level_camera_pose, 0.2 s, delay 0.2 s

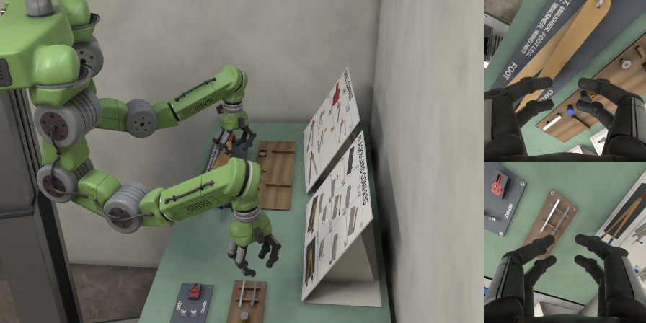R 0 912 1084, 11 99 9, 88 -14 46, 29, tips 18 -23 147, 18 22 147, -18 22 147, -18 -23 147. L -59 960 1708, -1 100 -1, 82 1 57, 32, tips 18 24 130, 18 -25 130, -18 -24 130, -18 24 130. Base. Camera 1035, -2 51 86, 100 4 0
R500728521511599509588486546029t500500500i500500500m500500500r500500500 L485740677499600499582501557032t500500500i500500500m500500500r500500500 B500500500

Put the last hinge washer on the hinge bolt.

Rt500500499i500501500m500501500 L498740694501600500515500599033
